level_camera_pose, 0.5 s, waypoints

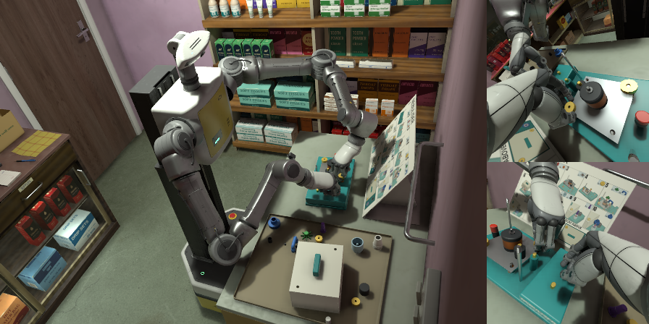R 125 1106 1057, 15 95 26, 98 -11 -15, 5, tips 17 40 134, 26 61 136, 7 61 135, -11 43 71. L 192 1119 1146, 0 100 1, 80 0 60, 22, tips 15 -32 134, 25 -70 135, 7 -70 134, -10 -43 65. Base. Camera 1168, -12 65 75, 98 18 0
R531777514515595526598489485005t500500500i500500500m500500500r500500500 L548780537500600501580500560022t500500500i500500500m500500500r500500500 B500500500

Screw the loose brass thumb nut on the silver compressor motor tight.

R531781514512596526598491485014t500499500m501514507r500500499 L548780537499600500513501599023t500499500i500499501m500499501r500500506
